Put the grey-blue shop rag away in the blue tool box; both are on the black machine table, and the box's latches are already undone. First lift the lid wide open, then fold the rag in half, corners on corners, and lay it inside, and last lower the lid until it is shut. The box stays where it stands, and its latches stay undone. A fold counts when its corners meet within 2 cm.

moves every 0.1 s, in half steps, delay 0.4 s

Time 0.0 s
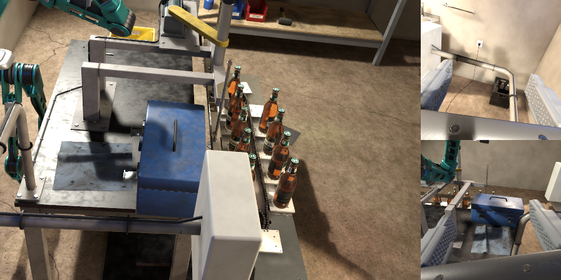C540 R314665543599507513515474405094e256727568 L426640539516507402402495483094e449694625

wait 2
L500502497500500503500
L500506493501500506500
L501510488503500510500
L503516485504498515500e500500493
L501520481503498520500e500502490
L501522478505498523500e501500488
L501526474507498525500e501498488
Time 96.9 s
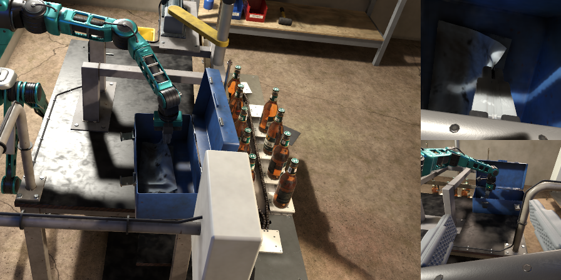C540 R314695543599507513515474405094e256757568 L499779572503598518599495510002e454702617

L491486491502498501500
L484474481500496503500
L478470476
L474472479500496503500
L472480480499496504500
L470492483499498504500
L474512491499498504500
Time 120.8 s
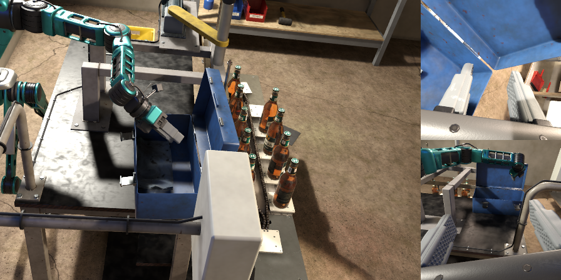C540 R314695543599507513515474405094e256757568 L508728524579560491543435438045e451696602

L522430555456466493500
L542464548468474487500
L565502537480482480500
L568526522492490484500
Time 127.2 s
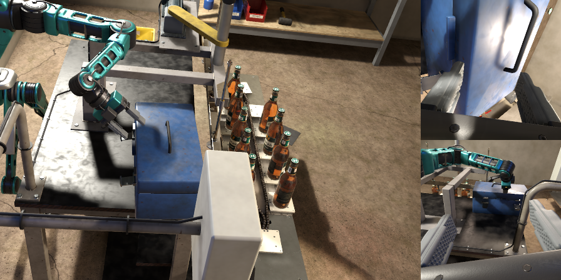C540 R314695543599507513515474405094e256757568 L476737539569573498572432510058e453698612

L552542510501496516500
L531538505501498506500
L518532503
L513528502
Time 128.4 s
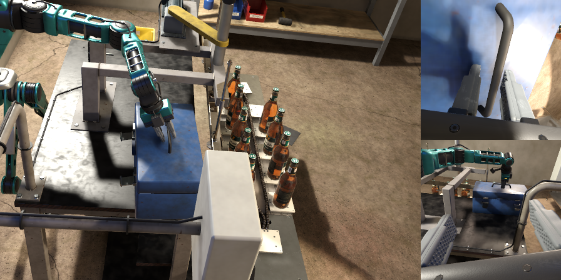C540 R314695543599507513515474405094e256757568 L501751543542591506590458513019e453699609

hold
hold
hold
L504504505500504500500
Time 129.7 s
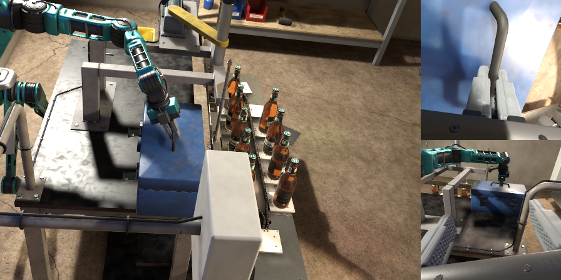C540 R314695543599507513515474405094e256757568 L507751547543590499590457503010e453699614

L500500500500500500500
hold
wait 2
L500500500500500500527
hold
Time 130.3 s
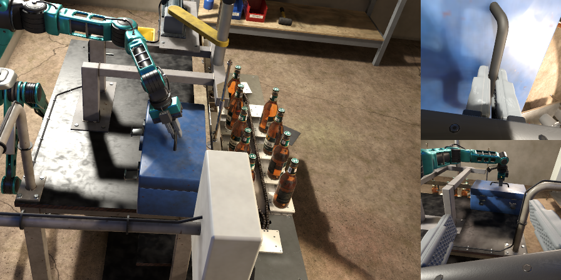C540 R314695543599507513515474405094e256757568 L508751547543590499590457502010e453699615

hold
hold
hold
hold
L496506499502502501505
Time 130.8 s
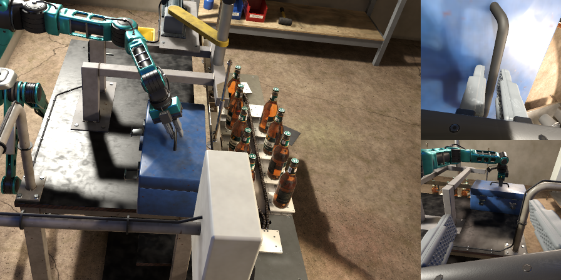C540 R314695543599507513515474405094e256757568 L508750547543590499590457502027e453699615

L489488502504502501500
L476468502507500500509
L458444497503498495500
L437432489501496491510
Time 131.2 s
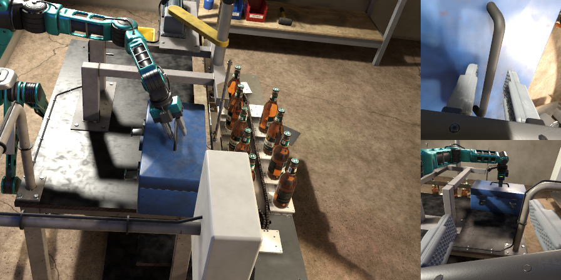C540 R314695543599507513515474405094e256757568 L508750547544590499590456502039e454699615

L415436481502496487500
L401446473503498482509
L399454472501500481500
L410460475500500483504
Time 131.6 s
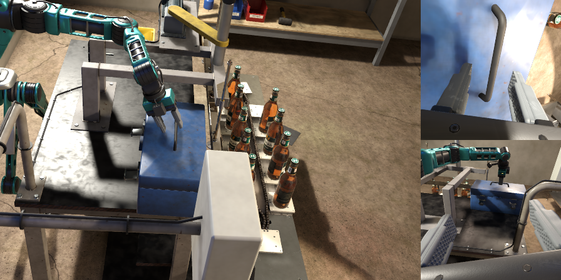C540 R314695543599507513515474405094e256757568 L499739546547588502588453501057e454698616

L428468480499500487500
L449478485501500491500
L473488493
hold
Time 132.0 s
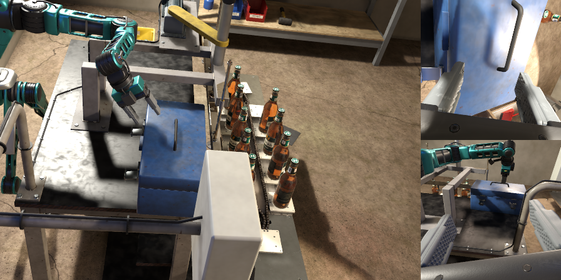C540 R314695543599507513515474405094e256757568 L478728541558581503581442501070e453697612

L500500500500500500500
hold
hold
hold
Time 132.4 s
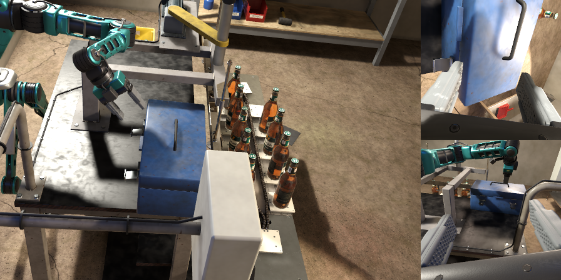C540 R314695543599507513515474405094e256757568 L471725539562579503579438501070e453697608

hold
hold
hold
L500500500
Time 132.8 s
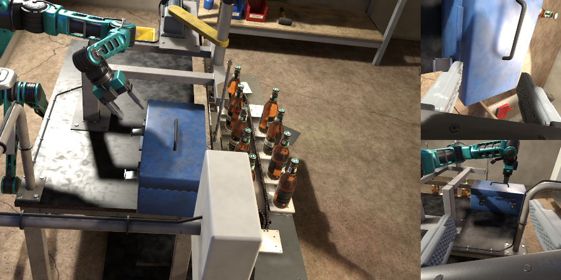C540 R314695543599507513515474405094e256757568 L471725539562579503579438501070e453697608

hold
hold
hold
hold
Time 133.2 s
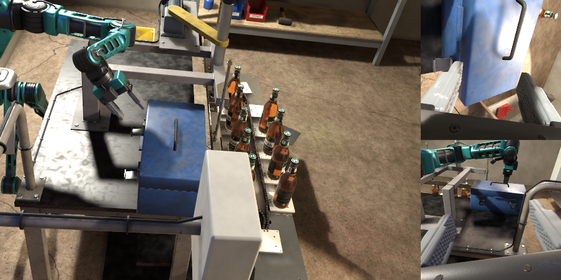C540 R314695543599507513515474405094e256757568 L471725539562579503579438501070e453697608

done
